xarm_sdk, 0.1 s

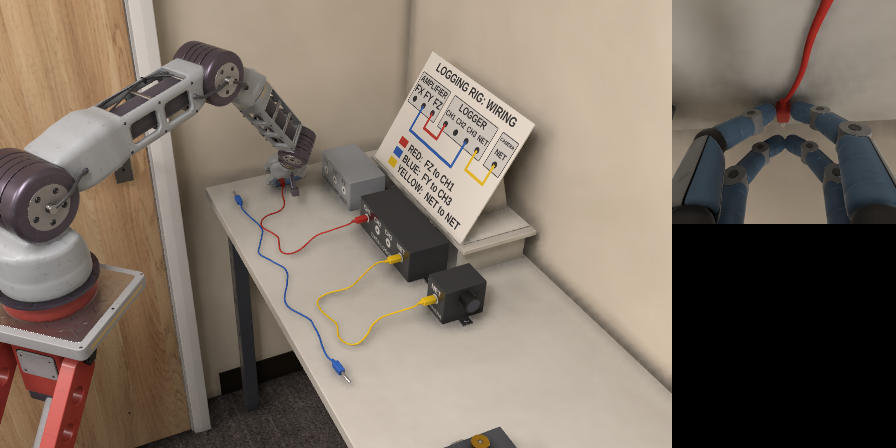R 963 -122 28, 56 39 -73, -58 82 -1, 12, tips 18 -15 147, 18 14 147, -18 7 147, -18 -6 147. Base. Camera -672 -779 1098, 78 24 -57, 30 -96 0
arm.set_servo_cartesian([963.1, -122.1, 28.2, -179.6, 43.3, -144.3])
arm.set_gripper_position(84)
arm.move_thumb(18.3, -14.5, 146.9)
arm.move_index(18.4, 13.9, 147.1)
arm.move_middle(-18.4, 7.3, 147.3)
arm.move_ring(-18.4, -5.9, 147.4)
base.move(0.0, 0.0, 0.0)

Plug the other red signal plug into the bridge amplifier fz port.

arm.set_servo_cartesian([963.1, -122.1, 29.2, -179.6, 43.3, -144.6])
arm.set_gripper_position(0)
arm.move_thumb(18.3, 4.3, 138.4)
arm.move_index(18.4, -12.9, 133.4)
arm.move_middle(-18.4, -16.3, 132.7)
arm.move_ring(-18.4, 19.2, 132.2)
